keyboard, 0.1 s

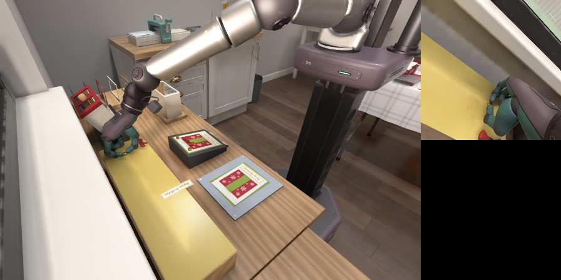R -253 419 482, 0 100 0, -80 0 -60, 2, tips 18 34 106, 19 57 108, 7 45 65, -10 43 57, -22 41 52. Base. Camera 486, 0 60 80, 100 0 0

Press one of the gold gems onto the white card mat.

> d2 r6 s1 x2
